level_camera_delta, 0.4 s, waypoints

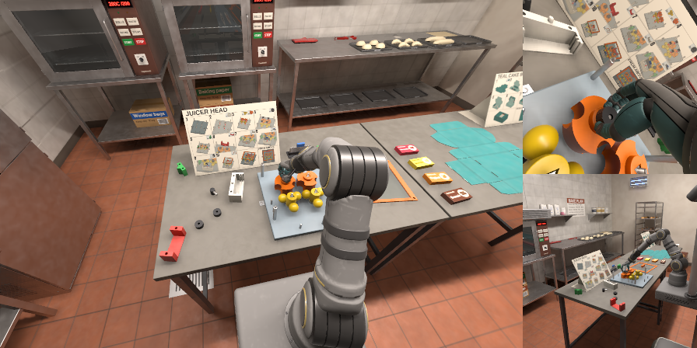R 98 622 558, 2 100 -1, -44 2 90, 25, tips 14 23 103, 18 59 104, 4 62 105. Base. Head -12 47. Camera 713, 0 73 68, 100 0 0

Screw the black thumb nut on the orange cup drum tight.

R501497502501382503508t499493501i500503501m500501501 B500500500
